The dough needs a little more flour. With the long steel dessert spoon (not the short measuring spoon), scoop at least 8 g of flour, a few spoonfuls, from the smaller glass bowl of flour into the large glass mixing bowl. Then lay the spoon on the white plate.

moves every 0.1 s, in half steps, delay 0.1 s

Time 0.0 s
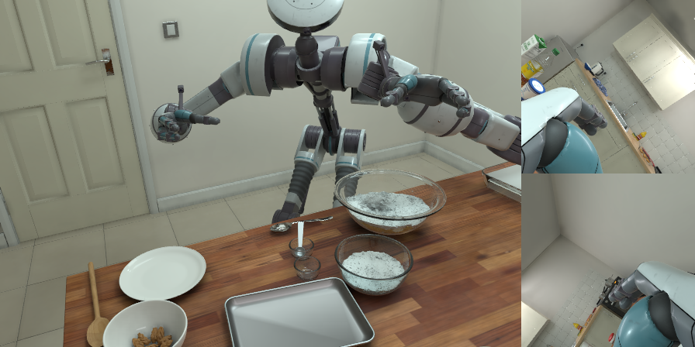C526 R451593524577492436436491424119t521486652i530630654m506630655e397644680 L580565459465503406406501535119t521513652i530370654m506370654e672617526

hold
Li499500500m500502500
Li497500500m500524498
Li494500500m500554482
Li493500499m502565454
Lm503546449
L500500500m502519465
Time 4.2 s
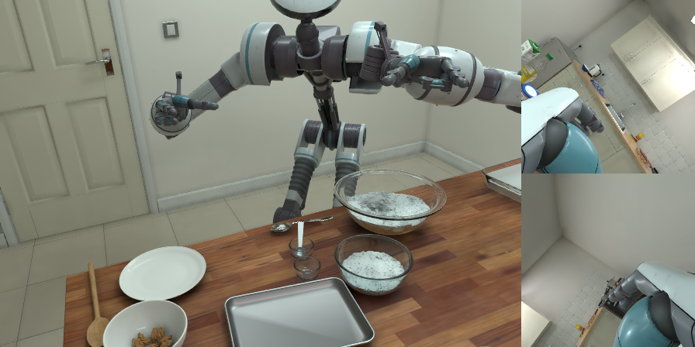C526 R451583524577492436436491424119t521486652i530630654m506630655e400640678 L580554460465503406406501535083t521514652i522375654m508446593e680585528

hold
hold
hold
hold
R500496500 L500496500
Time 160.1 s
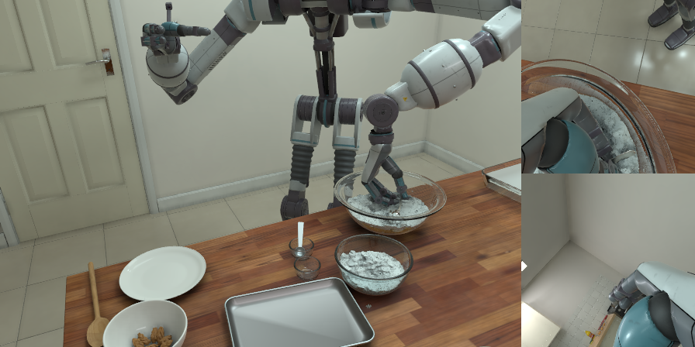C526 R451533524577492437436490424119t521486652i530630654m506630655e413601675 L588646506560572464571432482000t519452653i525435654m507434654e667528524

hold
hold
hold
hold
hold
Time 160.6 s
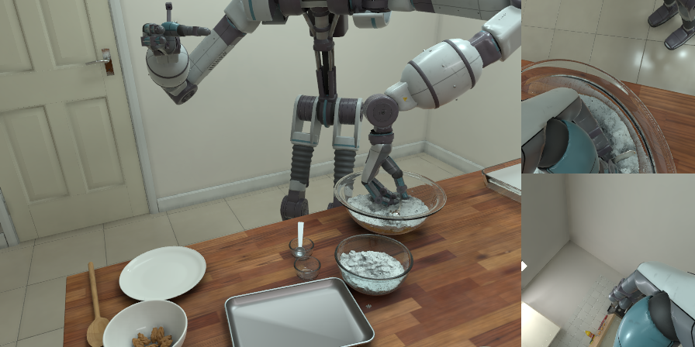C526 R451533524577492437436490424119t521486652i530630654m506630655e413601675 L588646506560572464571432482000t519452653i525435654m507434654e667528524

hold
hold
hold
hold
hold
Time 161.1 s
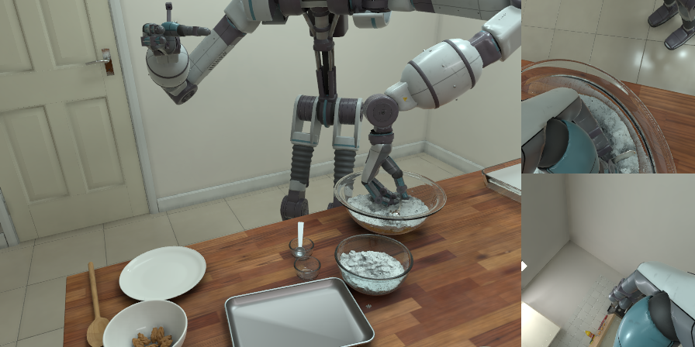C526 R451533524577492437436490424119t521486652i530630654m506630655e413601675 L588646506560572464571432482000t519452653i525435654m507434654e667528524

hold
hold
hold
L499496502502500499500
L499490502507500498500
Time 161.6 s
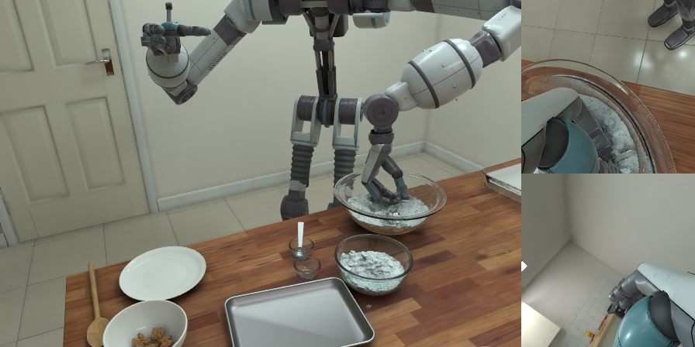C526 R451533524577492437436490424119t521486652i530630654m506630655e413601675 L588646506560572464571432481000t519452653i525435654m507434654e667528524

L499482502512500495500
L501476502516500494500
L499470502520500495500
L498466499523500494500
L498466499523500494500
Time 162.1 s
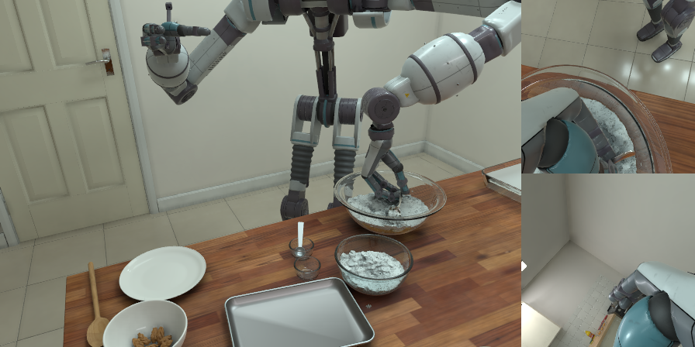C526 R451533524577492437436490424119t521486652i530630654m506630655e413601675 L588641507563573474568432472000t519452653i525435654m507434655e666526523

L498466499524500494500
L500466500526500495500
L500464500528500496500
L499464498528502496500e482488489
L497464495528502496500e479486486
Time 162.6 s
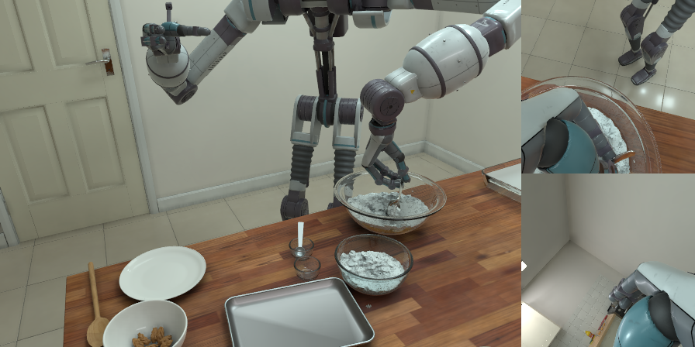C526 R451533524577492437436490424119t521486652i530630654m506630655e413601675 L588632508565575490565438456000t519452653i525435654m507434655e664523521

L497466495530502496500e477490485
L499468496530502496500
L498468493530502496500
L498468493531500494500
L496470493531500494500
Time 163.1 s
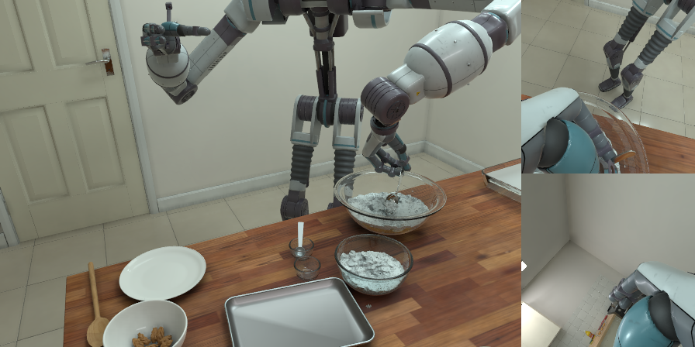C526 R451533524577492437436490424119t521486652i530630654m506630655e413601675 L588623507567574508562450439000t519452653i525435654m507434655e659521518

L494470490531500494500
L494472490531498494500
L494472490531498494500e462504481
L494476490529498494500e462504481
L494478490526498495500e465506484
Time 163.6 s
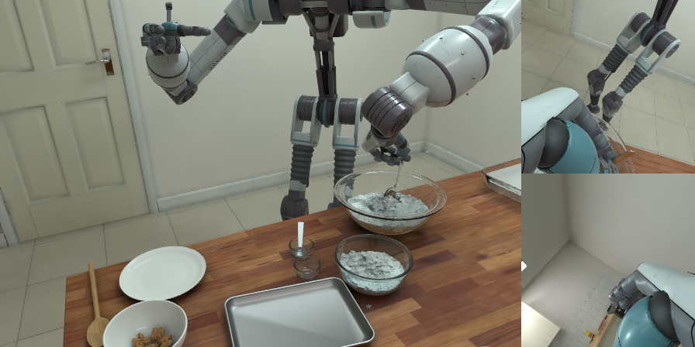C526 R451533524577492437436490424119t521486652i530630654m506630655e413601675 L587614506570566528561467428000t519452653i525435654m507434654e651523514

L498486493520500495500
L500490494511500497500
L501498498505500497500
hold
hold
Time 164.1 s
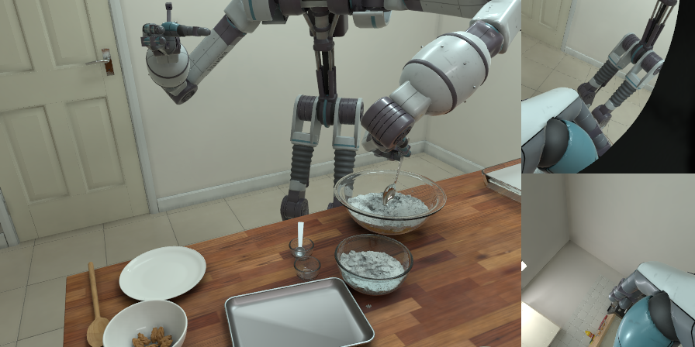C526 R451533524577492437436490424119t521486652i530630654m506630655e413601675 L586612505571560537560474424000t519452653i525435654m507434654e645524512

hold
hold
hold
hold
hold
